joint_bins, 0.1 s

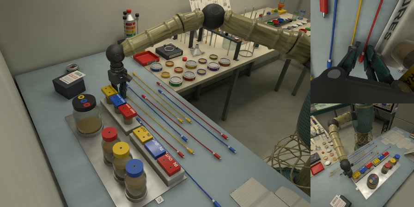R joints 108 27 44 53 126 73 -107, 987 -353 21, 0 -1 -100, 86 52 0, 20. Torso joints 524. Camera 929 621 737, -10 -77 -63, -99 12 1

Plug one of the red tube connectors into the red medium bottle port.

128 128 128 128 128 128 128 1 128
